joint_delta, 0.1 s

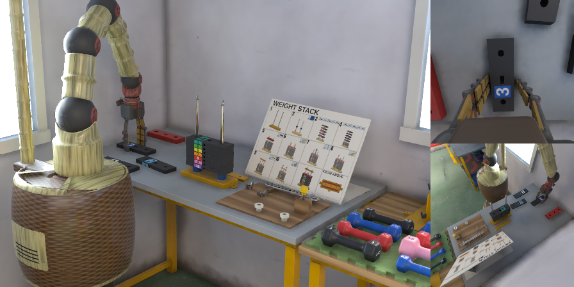R joints -27 20 37 85 0 37 120, 547 266 741, 1 0 -100, -100 4 -1, 67. Torso joints 91. Base. Camera -1257 -1561 1562, 75 58 -30, 62 -79 1

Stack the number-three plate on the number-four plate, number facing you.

R501501499499500502500460 B500500500
